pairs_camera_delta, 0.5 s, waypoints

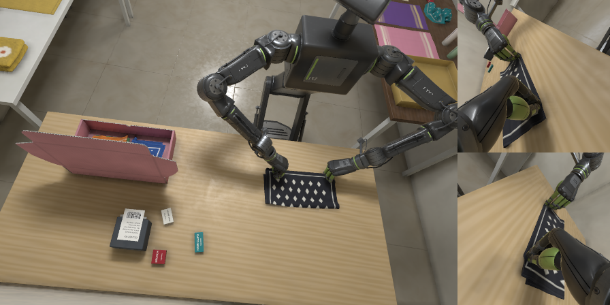R 213 85 1164, -12 60 79, 99 12 6, 0, tips 15 46 125, 22 53 126, 4 48 126, -12 47 121, -28 49 109. L 471 104 1184, -12 58 81, 99 12 6, 0, tips 15 -44 124, 21 -53 126, 4 -48 125, -12 -47 122, -28 -49 109. Base. Camera 1082, 10 -42 -90

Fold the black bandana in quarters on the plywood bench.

R: position x=-3 y=+0 z=+4 rotation rx=+0.3 ry=-0.6 rz=+0.2 thumb thumb_x=+2 thumb_y=+22 thumb_z=-9 index index_x=-3 index_y=-17 index_z=-7 middle middle_x=+1 middle_y=-6 middle_z=-3 ring ring_x=+0 ring_y=+0 ring_z=+0 little little_x=+0 little_y=+0 little_z=+0 | L: position x=+3 y=+1 z=+3 rotation rx=+0.0 ry=+0.5 rz=-0.3 thumb thumb_x=+2 thumb_y=-18 thumb_z=-8 index index_x=-1 index_y=+14 index_z=-6 middle middle_x=+1 middle_y=+6 middle_z=-3 ring ring_x=+0 ring_y=+0 ring_z=+0 little little_x=+0 little_y=+0 little_z=+0 | base forward=+0 left=+0 turn_left=+0.0
